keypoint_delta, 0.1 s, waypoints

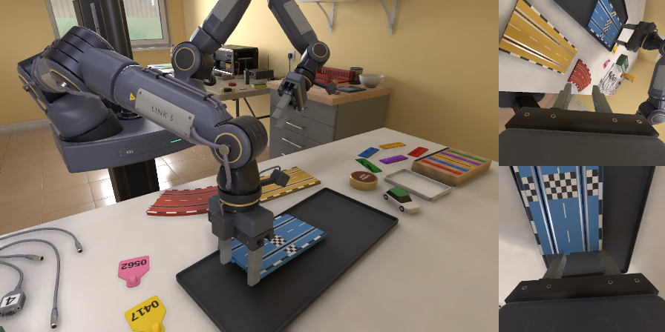R -23 381 388, -3 99 -10, 68 -5 -73, 62. L 77 244 785, -50 66 -56, -25 -73 -64, 40. Camera 1202, -1 44 90, 100 1 0

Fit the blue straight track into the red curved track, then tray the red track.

R504467523500499464488490478 L497515503500477487489484482
